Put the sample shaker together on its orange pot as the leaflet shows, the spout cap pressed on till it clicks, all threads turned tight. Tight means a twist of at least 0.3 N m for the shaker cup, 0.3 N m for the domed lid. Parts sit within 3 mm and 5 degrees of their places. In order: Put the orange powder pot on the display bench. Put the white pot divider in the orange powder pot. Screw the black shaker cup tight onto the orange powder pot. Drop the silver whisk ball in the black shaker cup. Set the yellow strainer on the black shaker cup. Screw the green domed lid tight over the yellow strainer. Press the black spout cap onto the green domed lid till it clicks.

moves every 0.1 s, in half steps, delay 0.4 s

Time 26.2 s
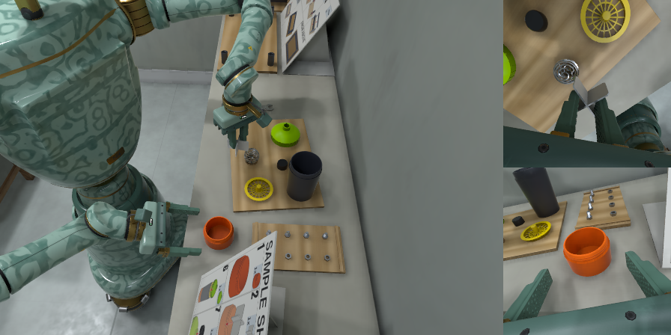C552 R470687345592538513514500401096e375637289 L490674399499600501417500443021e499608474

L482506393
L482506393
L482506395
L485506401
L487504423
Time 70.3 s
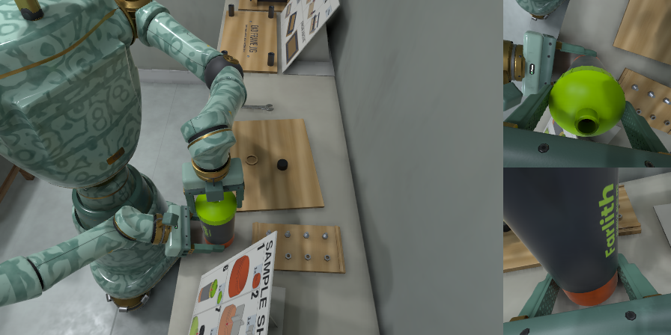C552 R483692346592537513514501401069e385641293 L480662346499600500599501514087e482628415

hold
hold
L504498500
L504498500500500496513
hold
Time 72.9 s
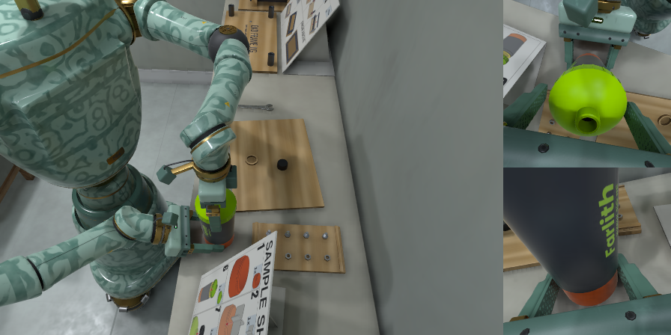C552 R483692346592537513515500401069e385641294 L480663346500600500486500599100e485611419

L500498500498390500500
L498498500498390500500
L498500500498392502500
L498500500500400502500
L500498502500422500500
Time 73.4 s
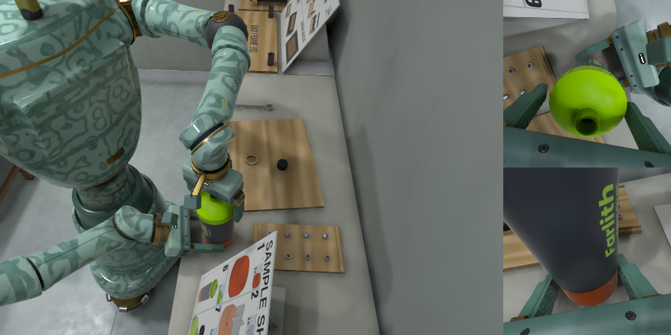C552 R483692346592537513515500401069e385641294 L480663346500600500410500543100e484603419

L500498502500446500476
L500498500500472500500
L500500500
hold
hold
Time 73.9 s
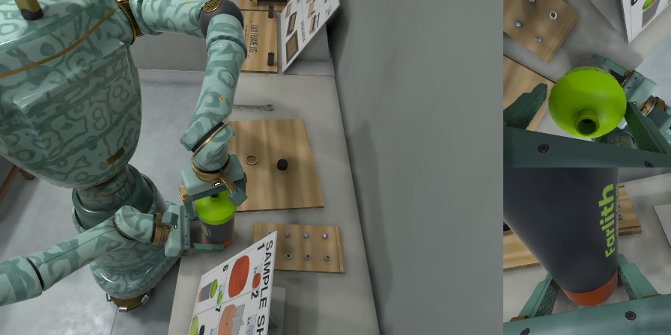C552 R483692346592537513515500401069e385641294 L480663346500600500410500456100e482596418

L500504500
L500506500500504500500
L500506500500516500500
L500506500500534500500e502506500
L500506500500562500500
L500506500500588500500
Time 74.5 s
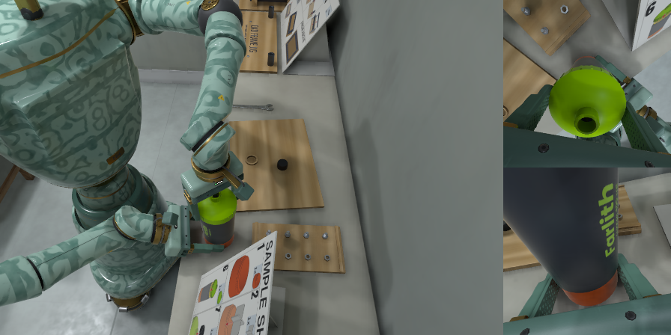C552 R483692346592537513514500401069e385641294 L480662346500600500416500446086e481595418

L502506500500602500500
L502506500500606500500
L502506500502606498500
L500506500502606498500
L502504500502606498500
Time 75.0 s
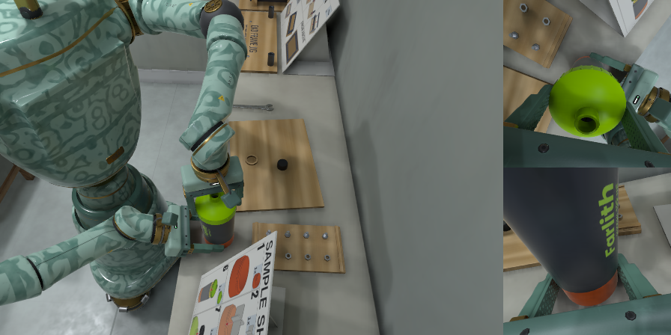C552 R483692346592537513514500401069e385641294 L480663346500600500401500484086e483598418

L502504500500608498500e504524498
L502504500500608498500
L502504500500608498500
L502504500500606498500
L502502500500606498500
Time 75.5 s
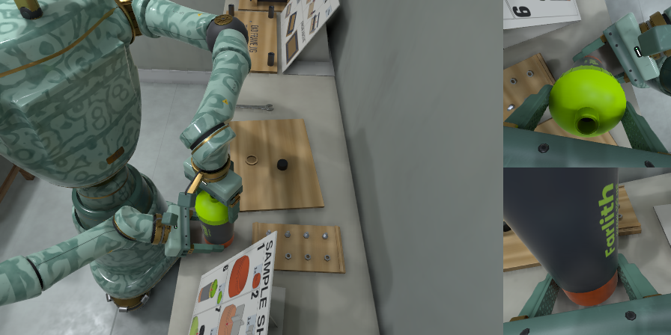C552 R483692346592536513514500401069e385641294 L480663346499600500428499570086e485606419

L502502500500608498500
L502502500502608498500
L502502500502608496500
L502502500502606496500
L502502502502606496500
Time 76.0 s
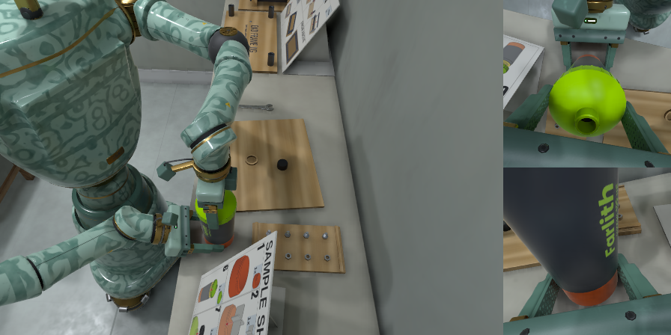C552 R483692346592537513514500401069e385641294 L480663346499600500515500599086e485613418

L502502502502606496500
L504500502502604496500
L504500500502600496500
L504500500501578494500
L504500502501554494500
